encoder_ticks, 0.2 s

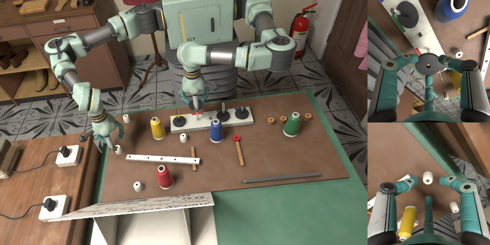R joints 93 67 -101 104 -121 99 -8, 453 -404 81, 0 0 -100, -97 -25 0, 50, tips 0 -33 147, 29 16 147, -28 16 147. L joints 92 5 -89 113 -123 109 73, 351 -58 133, -1 0 -100, 100 -1 -1, 50, tips 0 31 146, 29 -16 146, -30 -17 146. Torso joints 330. Base. Camera 1073 -63 878, -64 -5 -76, 6 99 -12
3106,2811,904,3228,670,3171,1960,50,0,-33,147,29,16,147,-28,16,147,3098,2104,1033,3335,652,3292,2873,50,0,31,146,29,-16,146,-30,-17,146,330,0,0,2048

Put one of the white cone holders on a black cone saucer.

3106,2810,904,3229,670,3172,1960,50,0,-33,147,29,17,147,-29,16,147,3086,2104,1023,3336,641,3284,2878,35,0,23,144,18,-11,143,-18,-10,142,331,0,0,2048
